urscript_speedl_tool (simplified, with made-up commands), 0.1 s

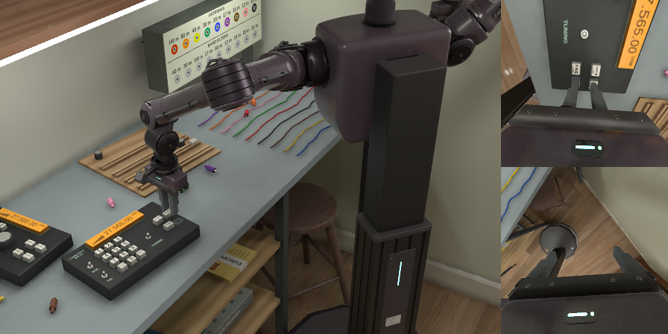R 587 708 1843, 0 100 0, 95 0 31, 110. L -236 956 1330, 0 100 2, -77 -2 63, 23. Base. Camera 1038, -1 53 85, 100 3 0

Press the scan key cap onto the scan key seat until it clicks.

right: speedl(in_tool([0.000, 0.000, 0.000, 0.00, 0.00, 0.00]), a=5)
right: rq_move(0)
left: speedl(in_tool([-0.210, 0.159, -0.013, -0.02, -0.10, -0.01]), a=5)
left: rq_move(202)
set_base([0.000, 0.000, 0.00])
